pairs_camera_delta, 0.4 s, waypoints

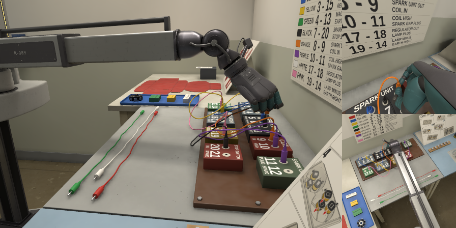R 266 -12 710, 39 70 60, 52 38 -77, 0, tips 17 37 104, 19 58 104, 7 33 70, -8 29 64, -17 31 57. Base. Camera 314, -2 -95 -30

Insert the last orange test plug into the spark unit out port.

position x=+7 y=+29 z=+8 rotation rx=+1.1 ry=+1.1 rz=-1.1 thumb thumb_x=+1 thumb_y=+3 thumb_z=-1 index index_x=+1 index_y=-3 index_z=-3 middle middle_x=+0 middle_y=+0 middle_z=+1 ring ring_x=-1 ring_y=+0 ring_z=-1 little little_x=+1 little_y=+0 little_z=+1 | base forward=+0 left=+0 turn_left=+0.0
